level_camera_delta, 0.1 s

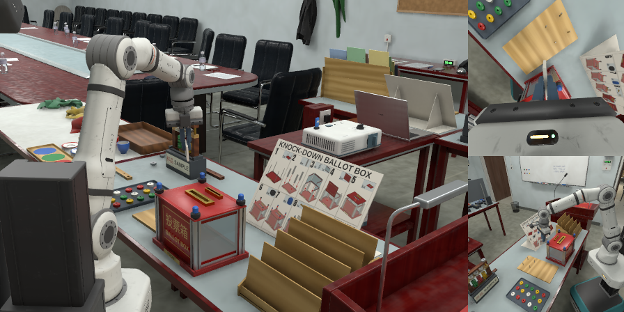R -142 486 1513, 6 100 4, 98 -6 18, 5. Base. Camera 755, 1 32 95, 100 -2 0

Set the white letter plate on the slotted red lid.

R528492453500489498495 B500500500
